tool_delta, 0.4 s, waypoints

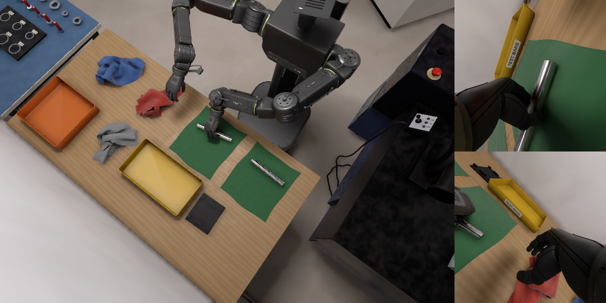R -216 1141 602, 0 100 0, -55 0 -83, 39, tips 13 13 105, 18 65 106, 3 66 105, -10 66 102, -23 68 92. L -62 1259 465, 28 93 -25, 71 -2 71, 21, tips 18 -22 104, 15 -56 106, 4 -54 105, -9 -48 101, -23 -50 92. Base. Camera 2095, 0 96 28, 100 0 0

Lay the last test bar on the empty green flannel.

R500500500500500500501t500500500i500500500m500500500r500501500l500500500 L499500497500500500516t496509499i501489499m500490500r500487501l499485500 B500500500
